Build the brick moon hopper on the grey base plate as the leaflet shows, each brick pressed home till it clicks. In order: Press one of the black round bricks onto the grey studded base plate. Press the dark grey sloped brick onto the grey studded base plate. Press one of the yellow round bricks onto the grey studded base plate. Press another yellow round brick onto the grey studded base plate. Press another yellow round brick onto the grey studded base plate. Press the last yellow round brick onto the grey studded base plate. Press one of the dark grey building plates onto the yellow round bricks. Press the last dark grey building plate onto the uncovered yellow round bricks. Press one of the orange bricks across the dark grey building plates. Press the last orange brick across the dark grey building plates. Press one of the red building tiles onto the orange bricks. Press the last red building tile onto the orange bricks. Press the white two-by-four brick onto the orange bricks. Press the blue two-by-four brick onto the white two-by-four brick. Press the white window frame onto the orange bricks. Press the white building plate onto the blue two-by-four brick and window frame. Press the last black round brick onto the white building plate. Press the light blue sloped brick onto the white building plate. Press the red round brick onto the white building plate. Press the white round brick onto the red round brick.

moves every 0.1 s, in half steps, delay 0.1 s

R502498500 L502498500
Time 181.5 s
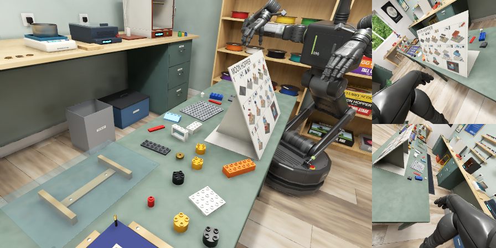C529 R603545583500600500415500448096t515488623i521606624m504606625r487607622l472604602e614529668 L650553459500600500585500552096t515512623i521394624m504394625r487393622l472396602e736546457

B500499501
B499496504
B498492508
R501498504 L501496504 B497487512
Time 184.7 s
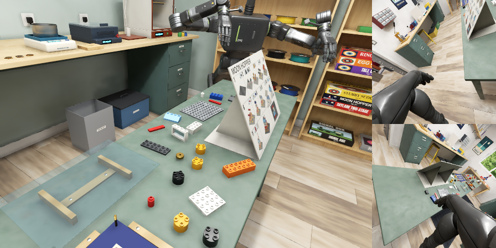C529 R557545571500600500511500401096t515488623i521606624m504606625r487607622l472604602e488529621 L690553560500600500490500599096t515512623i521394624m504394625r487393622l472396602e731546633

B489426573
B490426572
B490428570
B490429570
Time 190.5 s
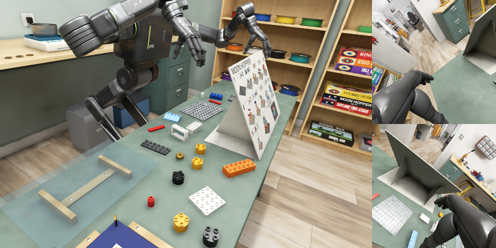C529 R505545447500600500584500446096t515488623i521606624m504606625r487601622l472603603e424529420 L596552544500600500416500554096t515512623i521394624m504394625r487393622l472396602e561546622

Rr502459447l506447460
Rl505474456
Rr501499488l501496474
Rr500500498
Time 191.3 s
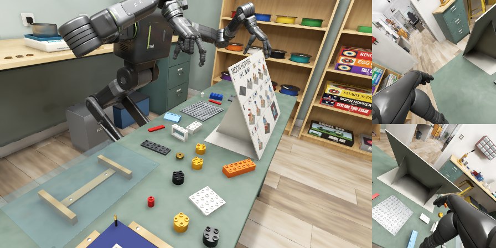C529 R505545447500600500584500446095t515491624i523599625m506603625r490540567l479539561e424529420 L596553544500600500416500554096t515512623i521394624m504394625r487393622l472396602e561546622

R496498416t500512500i500489500m500488500 L442508423500502500500
R494500385500496500500t500512500i500489500m500488500 L422532397
R492498366t500512500i500490500m500488500 L413564385
R493498358498496498500t500510500i500495500m501494500 L411602385500502500500
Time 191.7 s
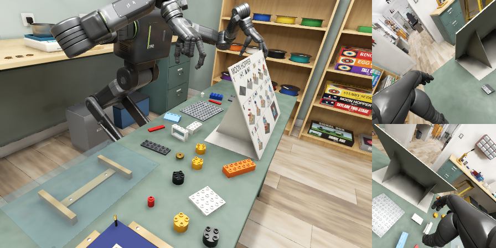C529 R505545432499600500585501448064t515506624i524583626m506587625r490540566l479539560e417530421 L586555530500600500416500554096t515512623i521394624m504394625r487393622l472396602e564549610

R493498358498494498500t500504500i500497500m501495500 L415628394
R495498360498494500500t500503500m500497500 L434630420e476564446
R495500358498496500500t500502500i500497500 L454614446
R497516361498496500500t500512499i499493499m500494499r500501498l500500498 L478576475
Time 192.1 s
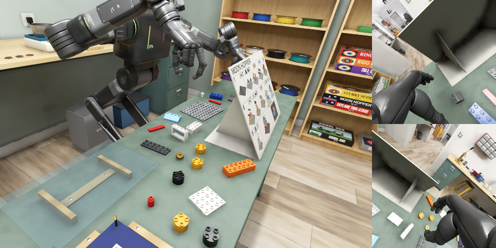C529 R504545402500600501587501451048t515515625i524577626m507579625r490540566l479539560e413531421 L570579508500600501417500555096t515512623i521394624m504394625r487393622l472396602e561561594

R497542363498496500500t500502500i500499500m500498500r500501500l501500500e531506496 L491542492
R496578365498496500500t500498500i500503500m500501500r500500501e535514497 L500514500
R497608371498496500500l500500501e545524499 L500504502
R498630398498496500500i500502500
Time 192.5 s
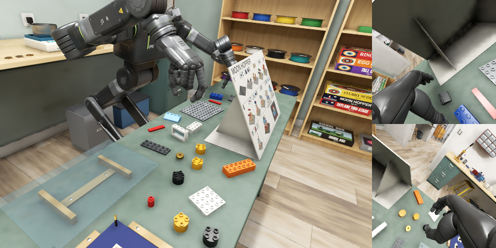C529 R503553374500600501589501454041t515519624i524575625m506576625r490541566l479539559e420533421 L567590505500600500417500555096t515512623i521394624m504394625r487393622l472396602e559567593

R498636426
R499626463
R500606488
R502570500
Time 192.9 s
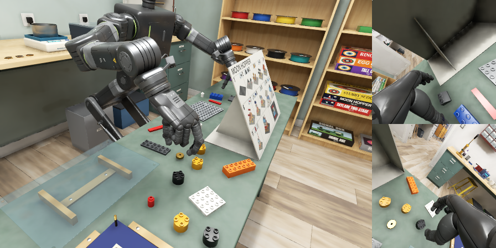C529 R503579357500600501589501455046t515516624i524577625m506578625r490540566l478539560e427540421 L567590505500600500417500555096t515512623i521394624m504394625r487393622l472396602e558566593

R501534504
R501510504
hold
hold
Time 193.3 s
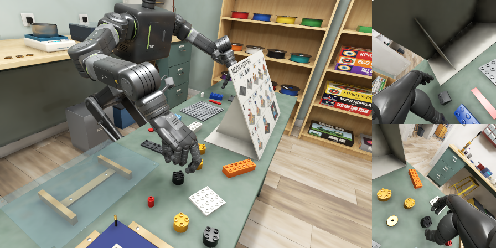C529 R503590357500600500589500455046t515516624i524577625m506578625r490540566l478539560e427545422 L567590505500600500417500555096t515512623i521394624m504394625r487393622l472396602e558566593

hold
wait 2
R501494506 L499496504
R501492506
L499496504
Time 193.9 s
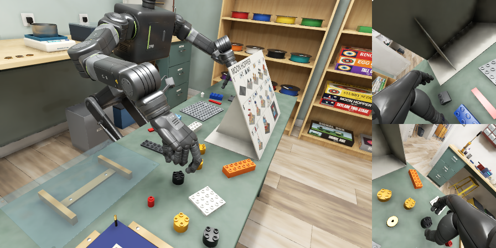C529 R503590357500600500589500455046t515516624i524577625m506578625r490540566l478539560e427545422 L567590505500600500417500555096t515512623i521394624m504394625r487393622l472396602e558566593

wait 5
R500498500
R500502498
R500508498
R498516498
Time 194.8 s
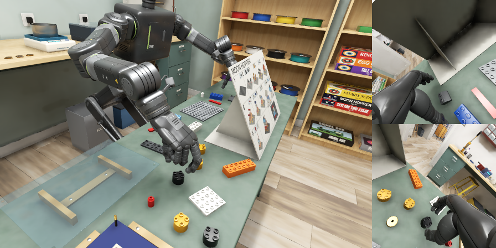C529 R503590357500600500589500455046t515516624i524577625m506578625r490540566l478539560e427545422 L567590505500600500417500555096t515512623i521394624m504394625r487393622l472396602e558566593

R498522498
R498526498
R498528500
R500524502t500504500i500497500m500497500
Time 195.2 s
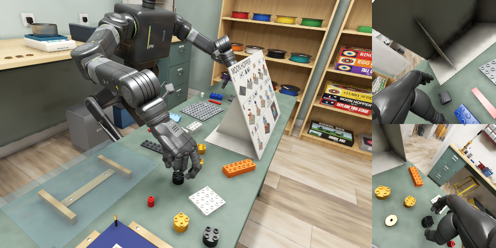C529 R503594356500600500589500455046t515516624i524577625m506578625r490540566l478539560e429546422 L567590505500600500417500555096t515512623i521394624m504394625r487393622l472396602e558566593

R499516504t500506500i500495500m500495500
R499510504i500495500m500495500
Rt500505500i500495500m500495500
Rt500504500i500495500m500495500
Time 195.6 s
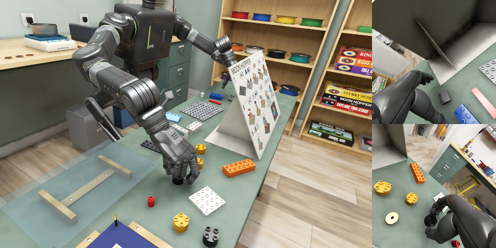C529 R503599356500600500589500455037t515521624i524573625m506573625r490540566l478539560e429548423 L567590505500600500417500555096t515512623i521394624m504394625r487393622l472396602e558566593

Rt500504500i500495500m500495500
Rt500504500i500495500m500495500
Rt500501500i500495500m500495500
Rt500503499i500498499m500499499
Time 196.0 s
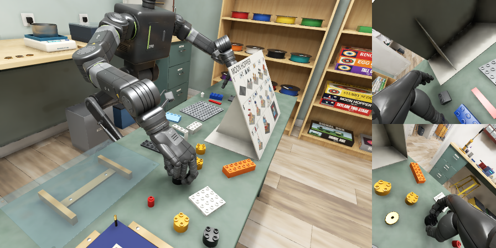C529 R503599356500600500589500455028t515525625i524568626m506568625r490540566l478539560e429548423 L567590505500600500417500555096t515512623i521394624m504394625r487393622l472396602e558566593

Rt500510498i499497499m500497499r500500498l501500498
Rt501518495i499495498m500495497r500500497l501500497
Rt502518495i499492498m500493497r500500497 Li501500500r500508501l500501501
Ri499491498m500491497r500500497l501500497 Li502500500m501500500r500538496l502520507
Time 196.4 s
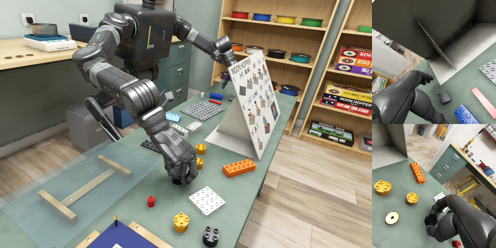C529 R503599356500600500589500455025t515526624i524567625m506567625r490540565l479539558e429548423 L567590505500600500417500555096t515512623i521394624m504394625r487393622l472396602e558566593

Rr500500497 Li502500500m502500500r502563471l505552498
Rr500500497l501500498 Lr502553450l507562471
Rr500500497l500500498 Lr502526452l505541452
Lr501504473
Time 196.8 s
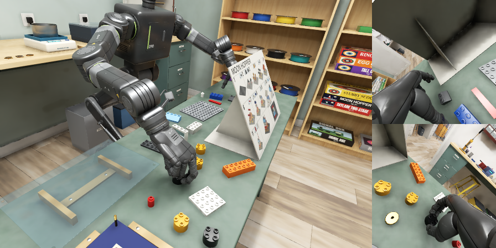C529 R503599356500600500589500455025t516527624i524566625m506567625r490540561l479539555e429548423 L567590505500600500417500555096t515512623i523394624m506394625r489456594l477449599e558566593

Rr500501497l500501498 Ll500499483
hold
R499492504t502522493i498488496m499489496l500501498 Lt500495501i501509501m500506500r500500499l500499498
R499484504t502523493r499501499l500501499 Lt500489501i501514501m500511500
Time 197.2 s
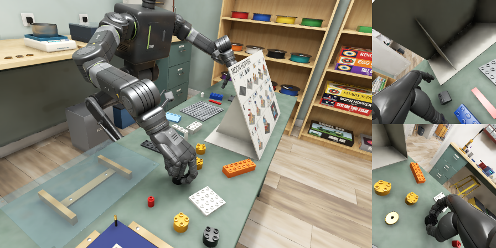C529 R503599356500600500589500455025t516527624i524566625m506567625r490540558l479540553e429548423 L567590505500600500417500555096t515512623i523394624m506394625r490460567l478461561e558566593

R501466515498498500500l500501499 Lt500489501i500514500m500512500
R506442534498496500500m500489496r500501499l500501499e471476494 Lt500487500i500511500m500512500
R512432565500490500500 Lt500488500i500512500m500512500
R517440599500486500500 Lt500488500i500512500m500512500
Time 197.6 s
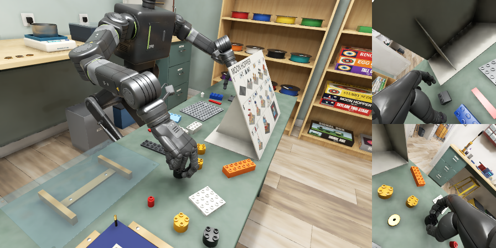C529 R504593358500600499590500456024t515527624i523566625m506566625r490541557l478541551e426546422 L567590505500600500417500555075t515499624i524411625m506407625r490460566l478461560e558566593

R522460625500482500500r499501499 Lt500489500i500505500m500511500
R526478638502480500500 Lt500496500i500503500m500505500
R527492642502478500500 Lt500497500m500504500
R527496644502478500500 Lt500499500m500501500
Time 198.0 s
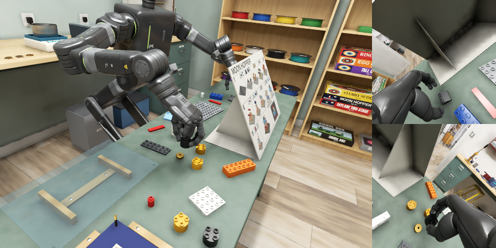C529 R508585380500600499594500467024t515527624i523566625m506566625r490542556l478541551e415543422 L567590505500600500417500555050t515486624i524421625m506421625r490460566l478461560e558566593

R525498642502480500500e487496502 Lt500491499i500505499m500505499r500500498l501500498
R527498642502480498500 Lt500499500i500501500m500501500r500500499l501500500
R529498644502478498500 Lt500492499i500504500m500505499r500500499l501500499
R529498644500478500500 Lt500502500i500498500m501499500r500500501l500500501
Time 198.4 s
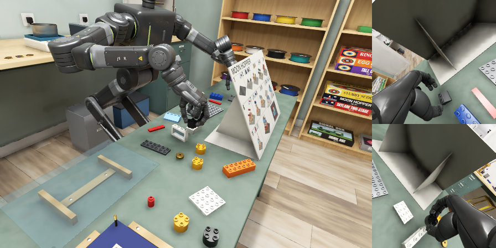C529 R513585409500600499598500480024t515527624i523566625m506566625r490542556l478541551e412543423 L567589505500600500417500555042t515481624i524425625m506424625r490460565l479461559e558566593

R527498642500478500500 Li500498500
R525498642500480500500 Lm500497501
R525498640502480500500e553516498
R525496633502480500500
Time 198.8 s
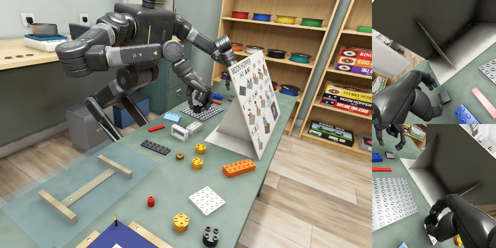C529 R518585437500600499600500495024t515527624i523566625m506566625r490542556l478541551e418546423 L567590505500600500417500555045t515483624i524423625m507423625r490460566l479461560e558566593

R522502614500482500500
R517512591500486500500
R509528557500492500500
R503546527502496500500
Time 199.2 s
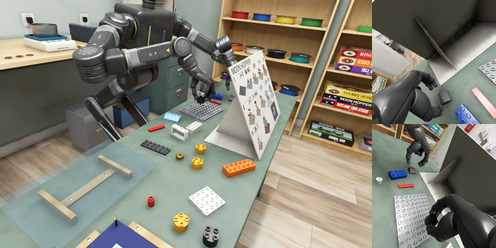C529 R523586460500600499600500507024t515527624i523566625m506566625r490542556l478541551e429550423 L567590505500600500417500555046t515483624i524423625m506422626r490460566l479461560e558566593

R498548508
R498536502
R500516502
R500504500
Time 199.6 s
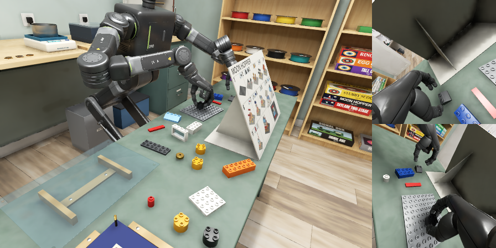C529 R523595463500600500600500509024t515527624i523566625m506566625r490542556l478541551e430554424 L567590505500600500417500555046t515483624i524423625m506422626r490460566l479461560e558566593

hold
hold
R500498502
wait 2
R498498502
R498500502
hold
